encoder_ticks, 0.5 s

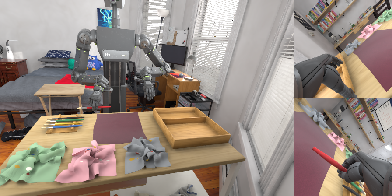R joints -11 17 -34 120 -37 -73 48, 401 -144 68, 22 -21 -95, 96 -16 25, 0, tips 13 38 103, 20 43 105, 5 43 104, -8 35 48, -18 35 43. L joints -18 48 -29 141 -15 -65 59, 360 197 128, 26 0 -97, -97 0 -26, 81, tips 13 10 103, 18 -89 104, 3 -90 105, -11 -90 102, -24 -88 86. Torso joints 821. Base. Camera 1273 -71 499, -89 26 -37, 25 96 8
1925,2239,1658,3416,1626,1215,2593,0,13,38,103,20,43,105,5,43,104,-8,35,48,-18,35,43,1842,2595,1721,3650,1879,1306,2723,81,13,10,103,18,-89,104,3,-90,105,-11,-90,102,-24,-88,86,821,0,0,2048

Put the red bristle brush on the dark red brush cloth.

2006,1993,1557,3186,1409,1129,2638,0,15,49,99,18,37,102,4,39,101,-8,36,47,-18,34,43,1841,2595,1721,3649,1878,1308,2724,81,13,10,103,18,-89,104,3,-90,105,-11,-90,102,-24,-88,86,822,0,0,2048
